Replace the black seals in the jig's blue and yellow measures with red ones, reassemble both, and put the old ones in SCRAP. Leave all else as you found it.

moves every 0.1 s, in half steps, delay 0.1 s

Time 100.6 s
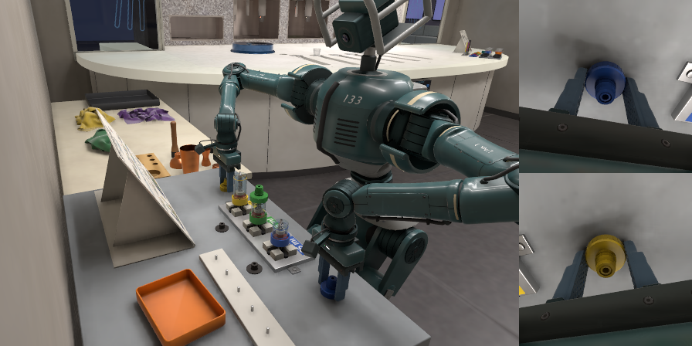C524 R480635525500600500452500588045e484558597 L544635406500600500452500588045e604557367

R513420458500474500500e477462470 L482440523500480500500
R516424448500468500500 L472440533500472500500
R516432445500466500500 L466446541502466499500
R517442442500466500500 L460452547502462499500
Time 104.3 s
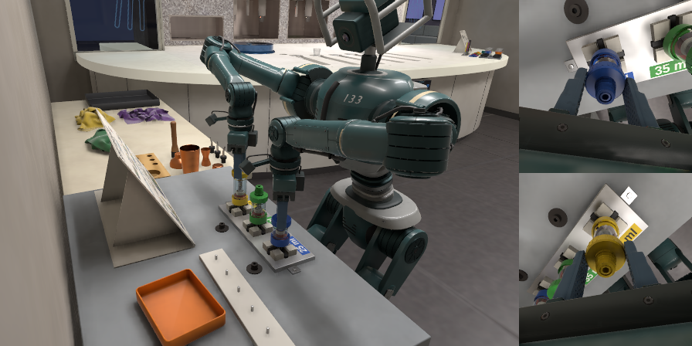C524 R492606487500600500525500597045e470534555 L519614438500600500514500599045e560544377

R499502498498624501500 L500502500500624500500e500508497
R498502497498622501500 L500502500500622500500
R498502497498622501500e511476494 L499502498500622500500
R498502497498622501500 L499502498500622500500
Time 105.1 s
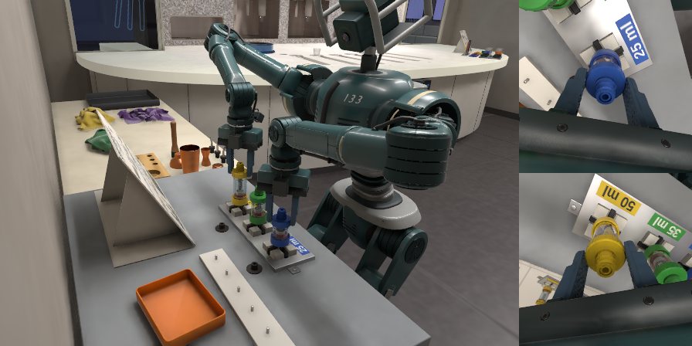C524 R493606487501600500589499454045e474525554 L519614438500600500593500464045e560548376

R496502498500624503500 L497502500500622500500e500504497
R496502498500622503500 L497502500500620500500
R496502498501622502500e522464483 L497502500500622500500
R496502498501624502500 L497502500500622500500
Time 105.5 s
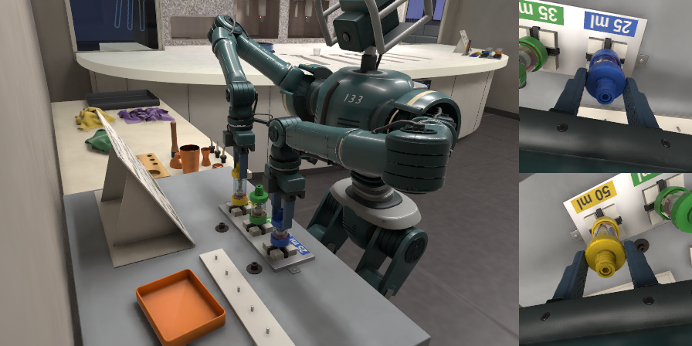C524 R493606487501600499520499402045e477519553 L519614438500600500531500405045e560550376

R494502499501616502500e510484490 L497502500500614500500
R494502499501574502500 L497502500500572500500
L497500500500526500500
hold
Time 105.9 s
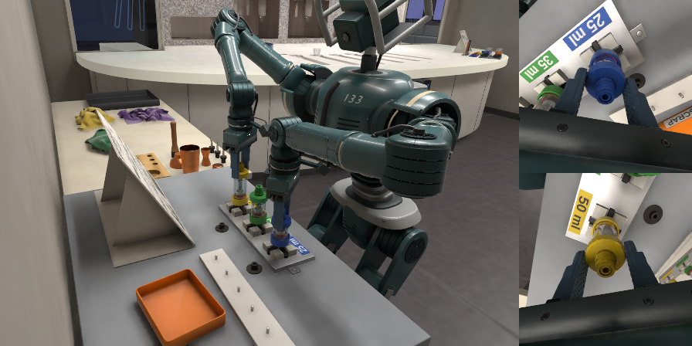C524 R493606486500600499456500410045e480515551 L519614438500600500466500406045e560551376

hold
R497500500500500500500
hold
hold
hold
R500500500
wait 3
R500500500500500500514 L497500500500500500514
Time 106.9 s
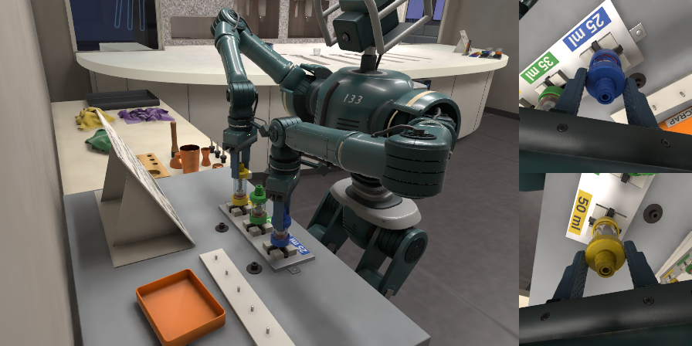C524 R493606486500600499455500410045e480515551 L519614438500600500466500406045e560551376

R500500500500500500509 L497502500500500500509
hold
hold
hold
R497500500500470500500 L501500502500470500500
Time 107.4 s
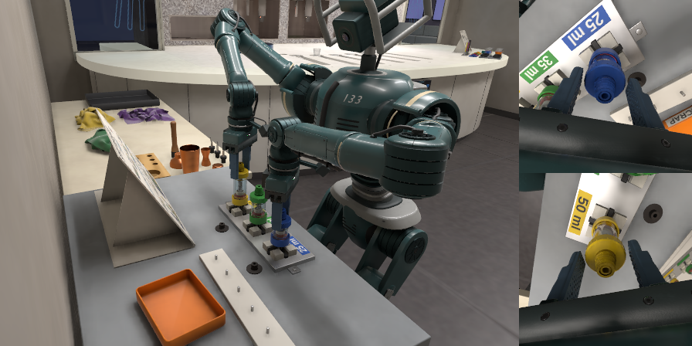C524 R493606487500600499455499411054e480515551 L518614438500600500466500406054e560551376

R496502501503422500500 L501500502500422500500
R497502500502390499500 L500500500500388500500
R499500498500380500500e483530510 L500500500500378500500e502490499
R500500500500378500500 L500500500500378500500
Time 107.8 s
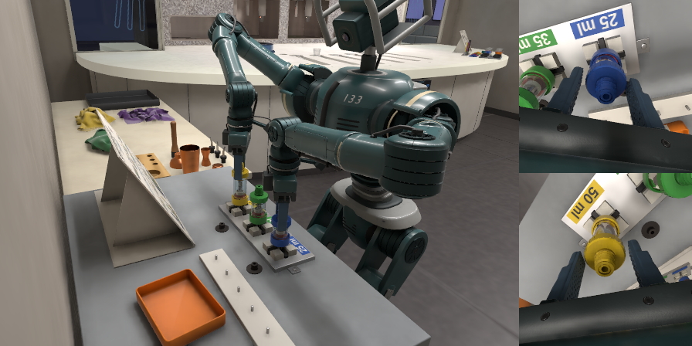C524 R492606486500600500502500400054e477519552 L519614438500600500514500401054e560551376

R500500500500378500500 L500498500500378500500
R500500500500378500500e486524508 L499498498500378500500e503492500
R500500500500378500500 L499500498500380500500
R501500502502378499500 L500500500500380500500
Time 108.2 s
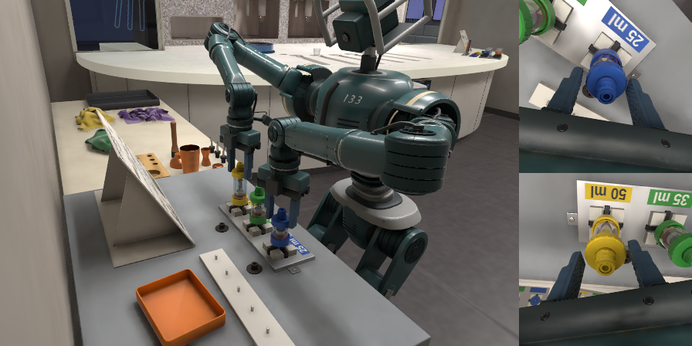C524 R492606486500600500579500439054e474525554 L519614438500600500586500449054e560550376

R500502500502380499500e491522504 L501502502500378500500e500492500
R499500498499380498500 L500500500500378500500
R500500500499378498500 L500500500500378500500
R500500500500378500500e492518503 L500500500500378500500e501490502
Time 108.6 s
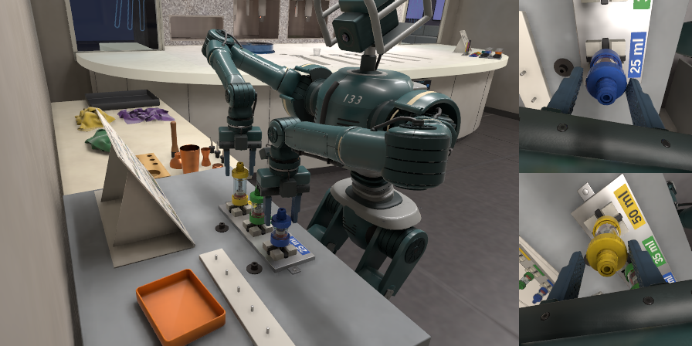C524 R492606486500600500597500523054e472530555 L519614438500600500594500535054e560548376

R502500499500378500500 L500500500500378500500
R502500499500378500500 L500500500500378500500
R500502500500380500500e494516502 L500500500500380500500e500490503
R500500500500378500500 L500500500500380500500
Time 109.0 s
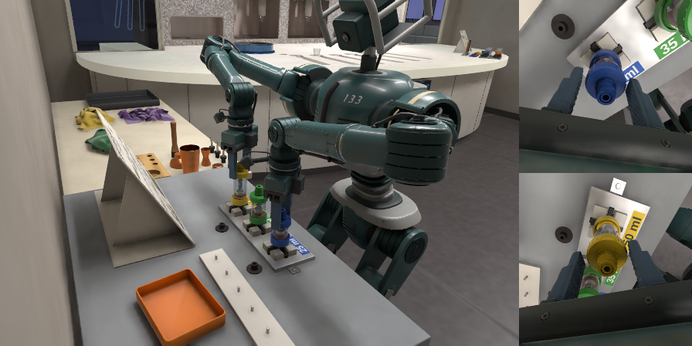C524 R492606486500600500542500591054e470535556 L519614438500600500531500595054e560547377

R500500500502378499500 L500500500500380500500
R500500500502380499500e494514499 L500500500500378500500e501488504
R500500500500380500500 L500500500500378500500
R500500500500380500500 L500500500499380498500
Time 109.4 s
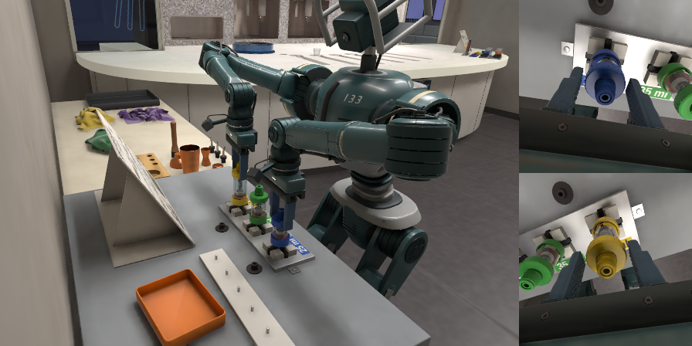C524 R492606486501600500456500590054e469538556 L518614438500600500445500584054e560544377

R500500500500378500460e496514501 L500500500500380497460
R500500500500408500460 L500500500500408500460
R500500500500458500460 L500500500500458500460
R498502501500490500463 L498500501500490500463
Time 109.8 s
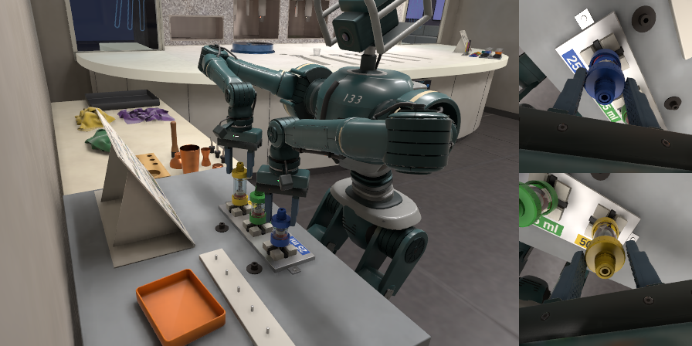C524 R492606486500600500404500529045e468541556 L519614438500600500402500518045e560543377

hold
R498502501501532502500 L498500501501532502500
R498502501501580502500e503488498 L498500501501580502500e502502499
R498502501500612500500 L498500501500610500500
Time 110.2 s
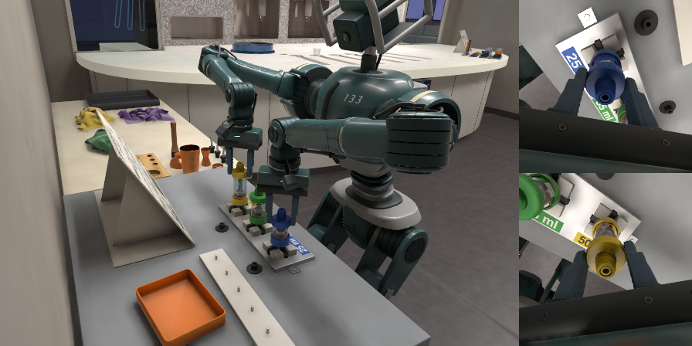C524 R492606486500600500406500533044e468541556 L519614438500600500402500522044e560543377

R498502501500622500500e506482498 L498500501501620502500
R500502500500622500500 L498500501501622502500
R500502500500620500500 L498500501501622502500
R500502500500620500500e505482496 L500500500501620502500e505506496
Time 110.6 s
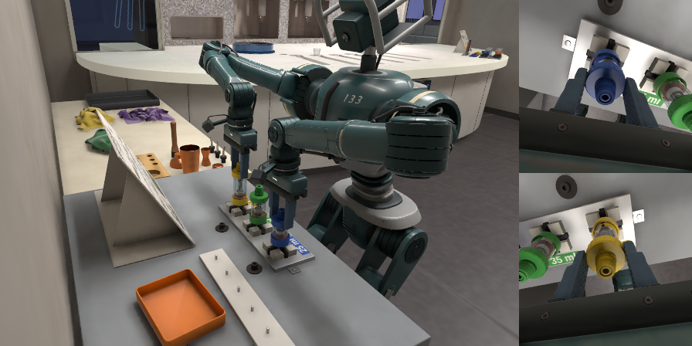C524 R492606487500600500463500593044e469537556 L519614438500600500452500588044e560545377

R502502499500622500500 L500500500501622502500
R502502499501622502500 L500500500502622499500
R500502497500620500500e508480494 L500500500502620499500
R500502497500620500500 L500500500503620500500
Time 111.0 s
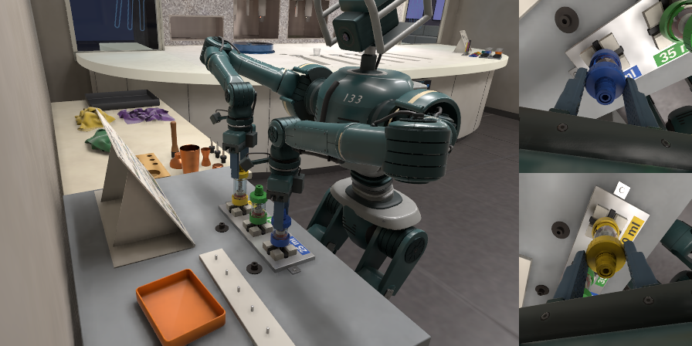C524 R492606487500600500550500587044e470534556 L519614438500600499539500592044e560546377

R499502496500620500500 L500500500503622500500e502506499
R499502496498622501500 L500500500502622499500
R499502496498622501500e510476493 L499500498502622499500
R498502494498622501500 L499500498502622499500
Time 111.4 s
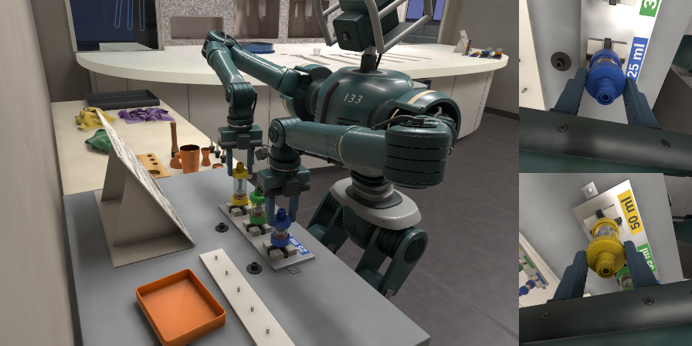C524 R492606487500600500599500517044e471530555 L519614438500600500596500528044e560548376

R496502495498622501500 L499500498500622500500
R496502495500622503500e513474490 L499500498500622500500e500504500
R495502496500622503500 L499500498500622500500
R495502496500622503500e516470488 L497500500500622500500
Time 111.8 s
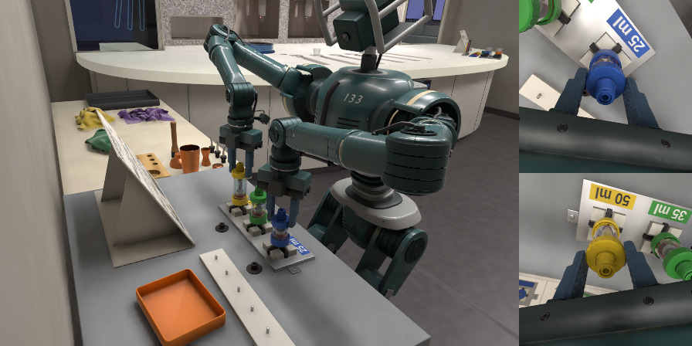C524 R493606487501600500575500434044e474525554 L519614438500600500582500443044e560550376

R495502496500622503500 L497500500500622500500
R493502498500622503500 L497500500500620500500
R493502498501620502500e521466484 L497500500500620500500e500502500
R494502499501590502500 L497500500500590500500
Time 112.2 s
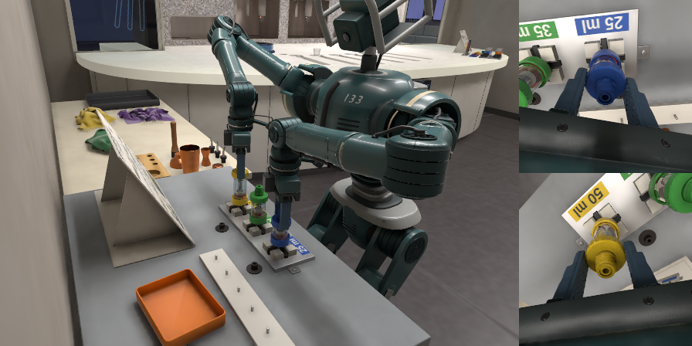C524 R493606487501600500494500400044e477519552 L519614438500600500506500400044e560552376

R493502500501544502500 L497500500500544500500
hold
hold
R498500501500500500500
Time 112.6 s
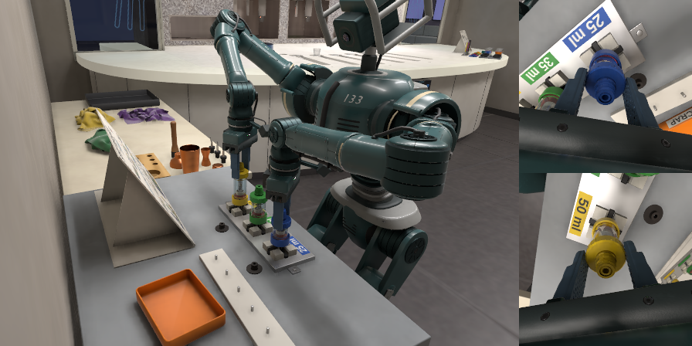C524 R493606486501600499455500411044e479516551 L519614438500600500466500406044e560552376

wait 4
R500500500500500500500
hold
hold
hold
R498500501500500500514 L497500500500500500514
R498500501500500500510 L497500500500500500510
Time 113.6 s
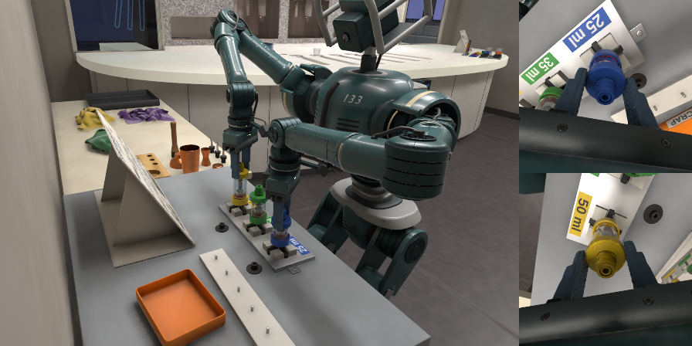C524 R493606486501600499454500411044e479515551 L519614438500600500466500406044e560552376

hold
hold
R500500500501484502500 L501500502500484500500
R497502500501438502500 L501500502500440500500
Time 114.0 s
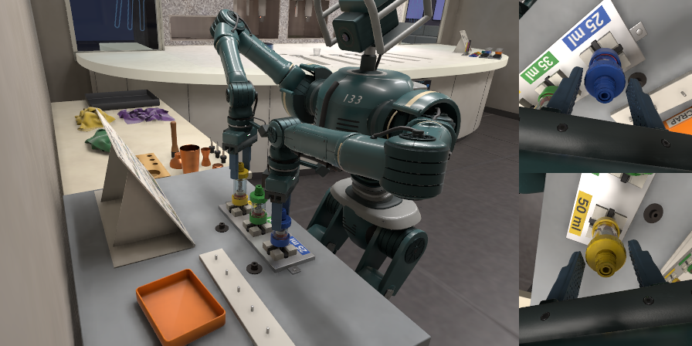C524 R493606487501600499454500411054e479515551 L518614438500600500465500406054e560552376

R496502498501398502500 L500500500500400500500
R496500498500380500500 L500502500500382500500e500492503
R500500500500378500500 L500500500500378500500
R500500500500380500500e486524508 L500500500500378500500
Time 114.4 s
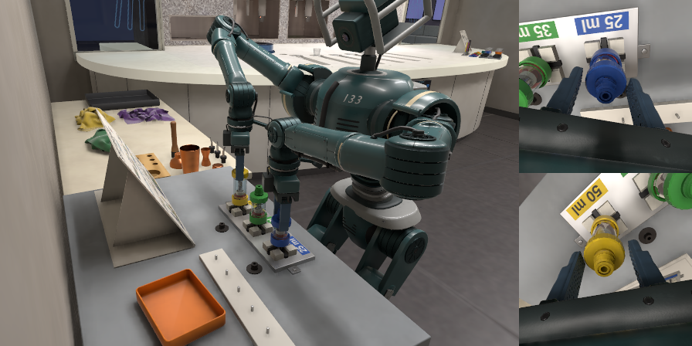C524 R492607486500600500516500401054e476520552 L519614438500600500527500404054e560551376

R500502500502378499500 L500500500500378500500
R500500500502380499500 L500500500500380500500
R500500500500380500500e490522507 L500500500500378500500e500490503
R500500500500378500500 L500500500500378500500
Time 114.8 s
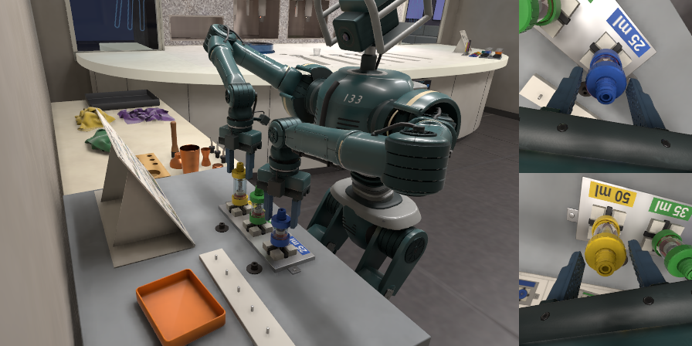C524 R492607486500600500587500450054e473526554 L519614438500600500592500461054e560550376

R500500500500378500500 L500500500500378500500
R500500500499378498500e492520506 L500500500502378499500e500492503
R500500500502378499500 L500500500499378498500
R502500499502378499500 L500500500499378498500
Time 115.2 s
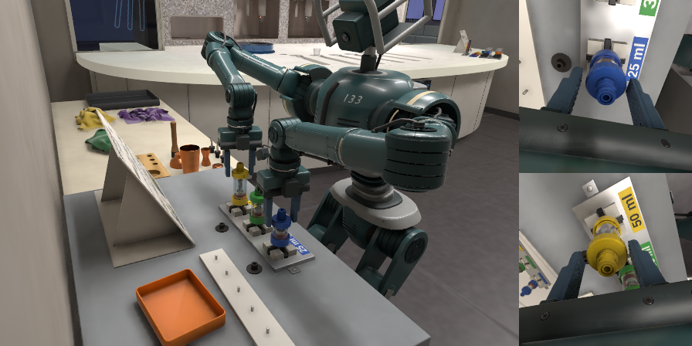C524 R492607486500600500593500536054e471531555 L519614438500600500588500547054e560548376

R500500500500380500500e495516504 L500500500500380500500
R500500500500380500500 L500500500500380500500e503490500
R500500500500378500500 L502500499500380500500
R500500500502378499500 L500500500500378500500
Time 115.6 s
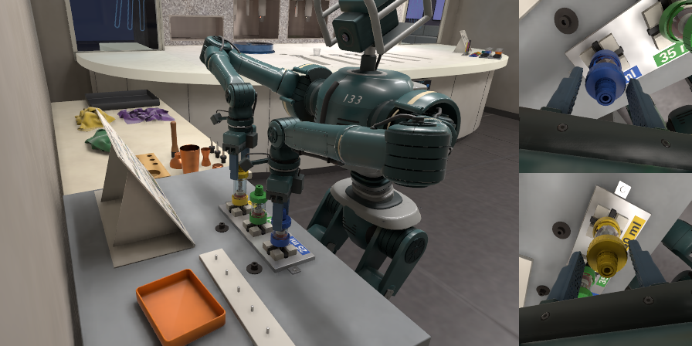C524 R492607486500600500530500595054e470534556 L519614438500600500518500598054e560547377

R500500500502378499500e494516502 L500500500500378500500e500488503
R500500500500380500500 L500500500500378500500
R500500500500380500500 L500500500500378500500
R500502500500378500500e496514501 L500500500499378498500e500490503
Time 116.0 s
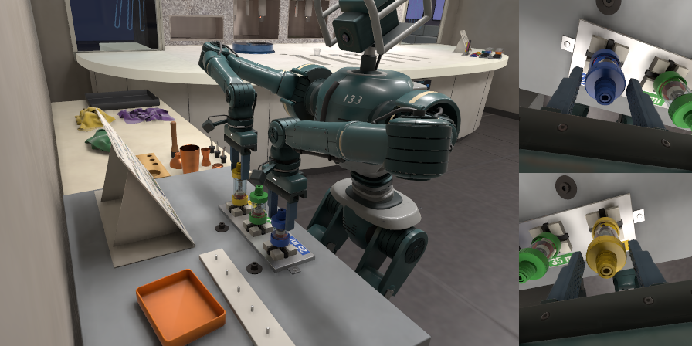C524 R492606486500600500444500583054e468538556 L519614438500600500435500576054e560545377

R500500500500392500460 L500500500499394498460
R500500500502438499460 L500500500500438500460
R500500500502480499460 L500500500500478500460
R499500498500498500490
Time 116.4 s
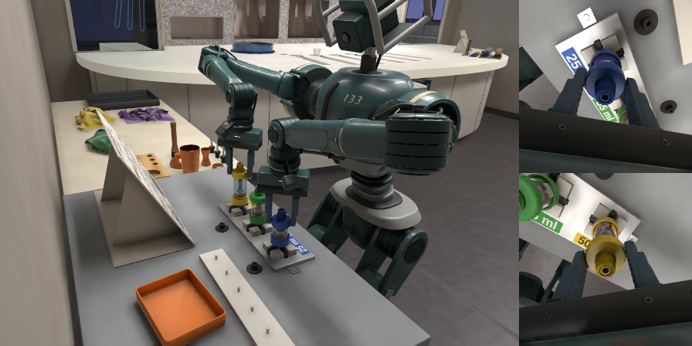C524 R492607486500600500404500526045e468541556 L519614438500600500401500515045e560543377

R499500498498514501490 L498500501500516500500
R497500500500560500490e503490500 L498500501501560502500
R498502501500602500500 L498500501501602502500
R500502500498618501500 L498500501501620502500e502508496
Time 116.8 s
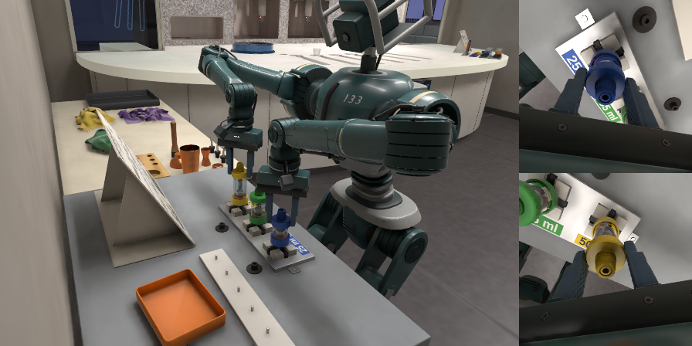C524 R492607486500600500410500543045e468540556 L519614438500600500405500531045e560544377

R500502500498620501500 L498500501500622500500
R499502498500622500500e505482496 L498500501501620502500
R499502498500622500500 L498500501503622500500
R499502498500622500500e508480497 L498500501501622502500e500506497
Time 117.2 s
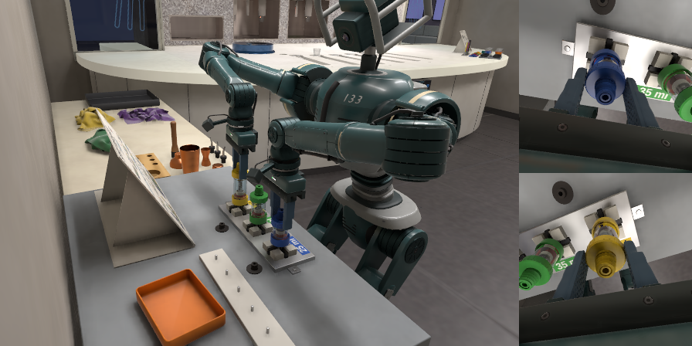C524 R492607487500600500475500597045e469537556 L519614438500600500464500593045e560546377

R499502498500620500500 L500500500501620502500
R499502498498622501500 L500500500503622500500
R499502498498622501500e508480497 L500500500502622499500
R499502498501622502500 L500500500500622500500
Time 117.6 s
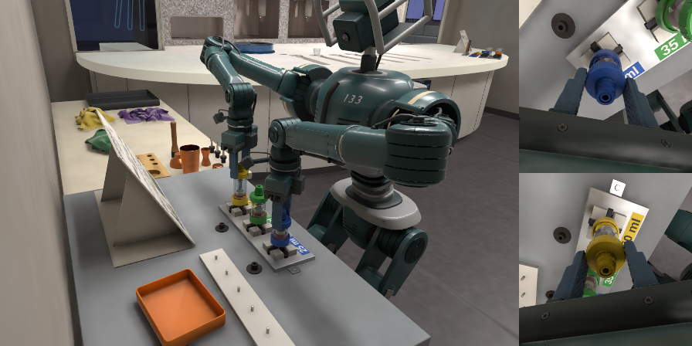C524 R492607487500600500560500580045e470534556 L519614438500600500550500586045e560548376

R498502497501622502500 L500500500502622499500e500502500
R498502497498622501500 L499500498502622499500
R498502497498622501500e511476494 L500500500500622500500
R498502497500622503500 L499500498500622500500
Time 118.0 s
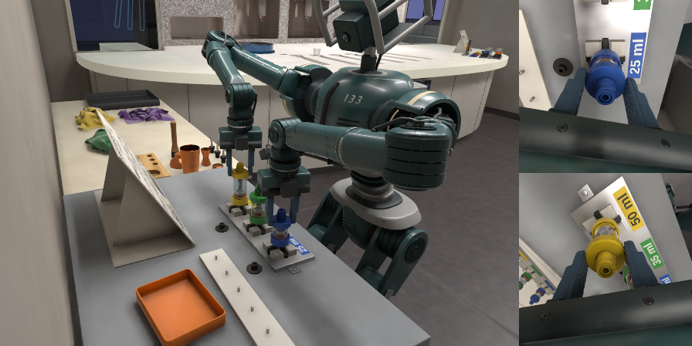C524 R492607487501600500600499503045e472530555 L519614438500600500599500515045e560549376

R498502497500622503500 L499500498500620500500
R496502498500620503500e512474493 L497500500500620500500
R496502498500620503500 L497500500500622500500
R496502498500622503500 L497500500500622500500e498498501
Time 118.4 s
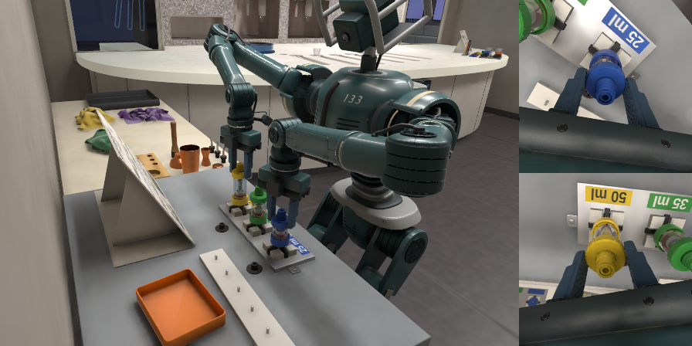C524 R493607487501600500565499424045e474525554 L519614438500600500574500432045e560551376

R496502498500624503500 L497500500500622500500
R494502499501622502500e521466484 L497500500500622500500
R494502499501606502500 L497500500500606500500
R494502499501564502500 L497500500500562500500
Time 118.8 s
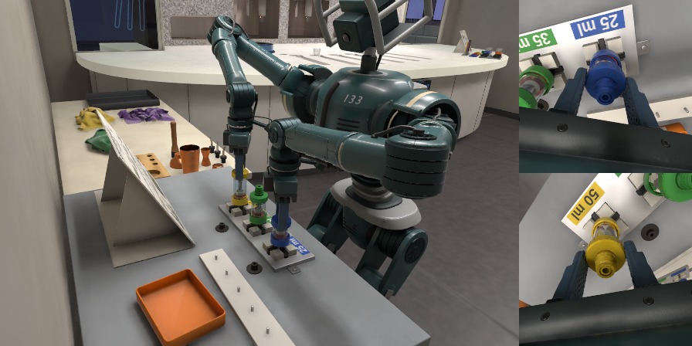C524 R493607487501600500482500402045e477519552 L519614438500600500493500400045e560552376

L497500500500522500500
hold
hold
R497500500500500500500
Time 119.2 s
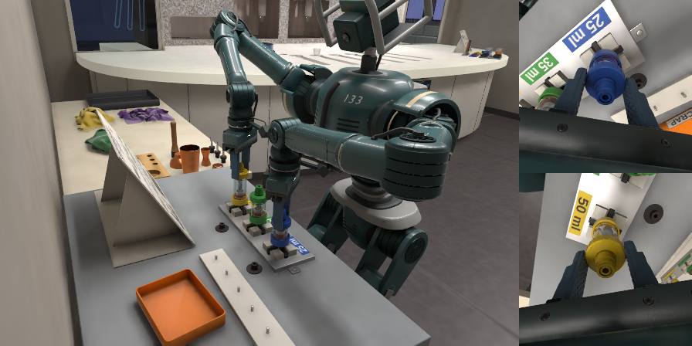C524 R493607486501600499455500411045e479516551 L519614438500600500465500406045e560552376

hold
hold
hold
R500500500500500500500
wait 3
R500500500500500500514 L498500501501498502514
R500500500500500500509 L498500501501498502509
hold
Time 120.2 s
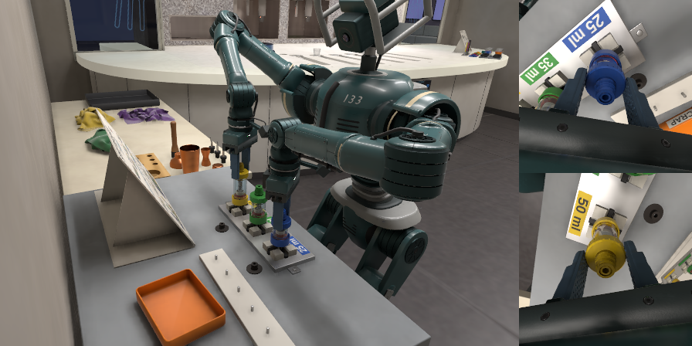C524 R493607486501600499454500411045e479516551 L519614438500600500466500406045e560552376

L500500500500500500500
R500500500500496500500 L500500500500498500500
R497502500501460502500 L500500500500462500500
R496502501501414502500 L500500500500414500500
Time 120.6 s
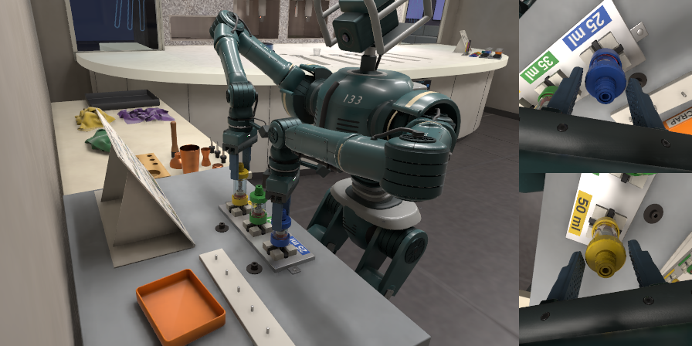C524 R493607486501600499455500411054e479516551 L519614438500600500466500406054e560552376

R497500500500388500500 L500500500499388498500
R499500498502382499500 L500500500499382498500e498492501
R499500498500382500500e488524507 L500500500500382500500
R500500500500382500500 L500500500500382500500
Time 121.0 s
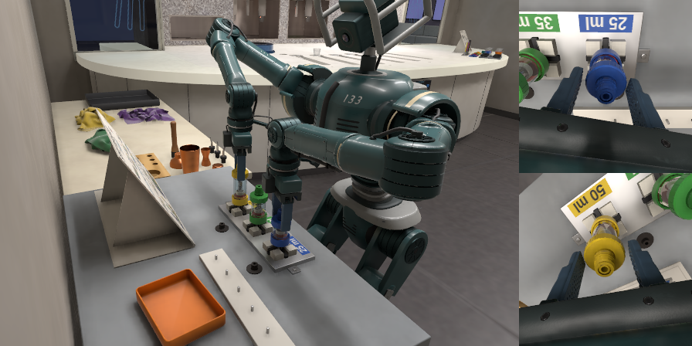C524 R492607486500600500527500404054e475522553 L519614438500600500538500407054e560552376

R501500502500382500500 L502500499500382500500e501490502
R500502500502382499500 L500500500500382500500
R500502500502382499500e489518506 L500500500500382500500
R500500500500382500500 L500502500500382500500
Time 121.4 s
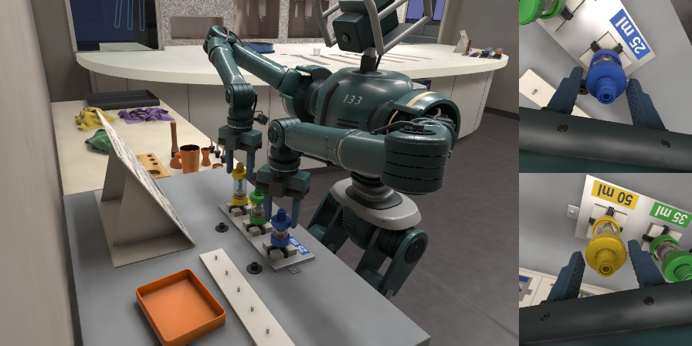C524 R492607486500600500591500458054e473527554 L519614438500600500595500469054e560550376

R500498500500384500500 L500500500500384500500
R500500500500382500500 L500500500500382500500e500492503
R500500500500382497500 L500500500500382500500
R500500500502382499500e494516502 L500500500500382500500
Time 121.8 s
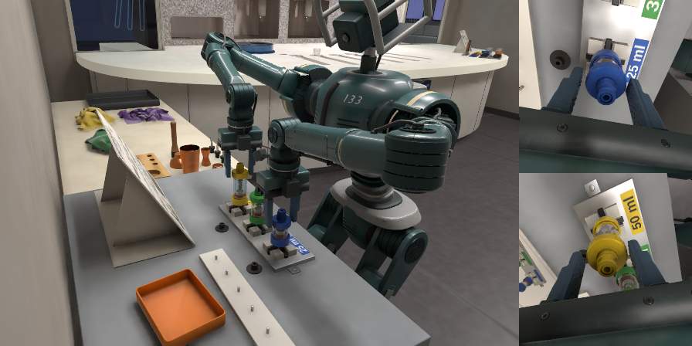C524 R492607486500600500591500542054e471532555 L519614438500600500585500552054e560549376

R500500500500382500500 L500500500500382500500
R500500500500380500500e494514502 L500500500500380500500e500490503
R500500500500382500500 L500500500500382500500
R500502500500382500500 L500500500500382500500
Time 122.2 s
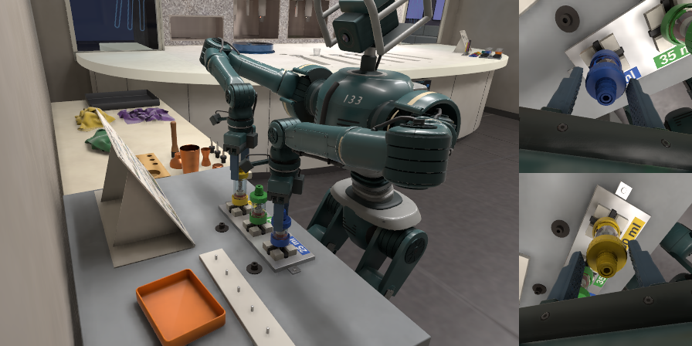C524 R492607486500600500526500597054e469536556 L519614438500600500515500599054e560547376

R500502500502384499500e496514501 L500500500500382500500e500490503
R500500500502384499500 L500500500499384498500
R502498499500382500500 L500500500499382498500
R500500500500384500460e497512502 L500500500500384500460e501490502
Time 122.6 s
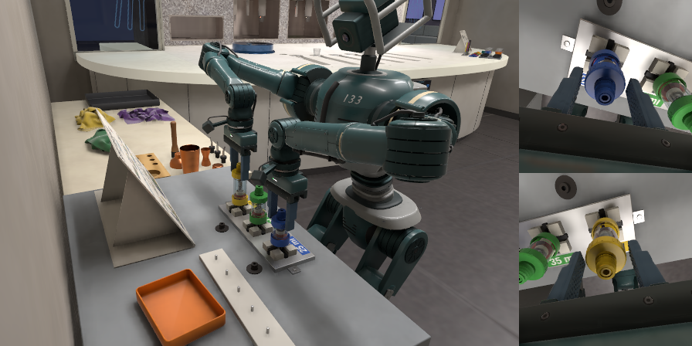C524 R492607486500600500444500583054e468539556 L519614438500600500434500575054e560545377

R500500500500420500460 L500500500500420500460
R500500500500468500460 L500500500500468500460
R498500501500494500490 L498500501500494500490
R498500501500502500490 L498500501500504500490
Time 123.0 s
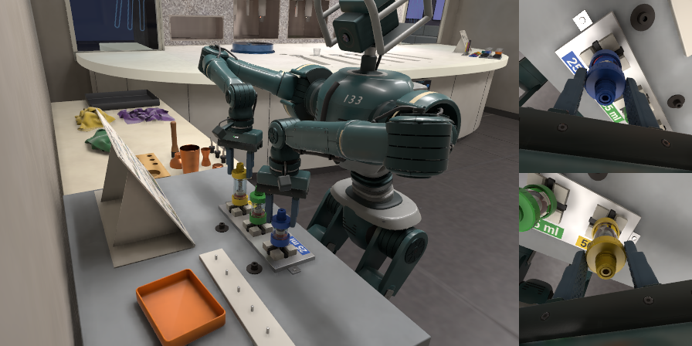C524 R492607486500600500408500539045e468541556 L519615438500600500404500527045e560544377

R498500501500540500490 L498500501500540500490
R498500501500586500500 L498500501500586500500
R500500500500612500500e505482496 L498500501501612502500
R500500500500616500500 L498500501501618502500
